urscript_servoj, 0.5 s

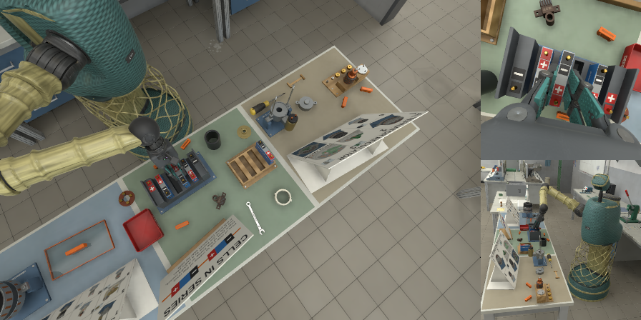R joints 147 65 34 130 84 74 91, 611 -380 116, 30 -19 -94, -54 -84 0, 22. Torso joints 494. Base. Camera 911 -497 960, -11 28 -95, 93 38 1
servoj([2.5583, 1.1281, 0.5946, 2.2680, 1.4598, 1.2973, 1.5809])
rq_move(206)
set_torso([0.494])
set_base([0.000, 0.000, 0.0000])

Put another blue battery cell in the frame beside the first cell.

servoj([2.5338, 1.1335, 0.5980, 2.2725, 1.4354, 1.2889, 1.5939])
rq_move(255)
set_base([0.000, 0.000, 0.0003])
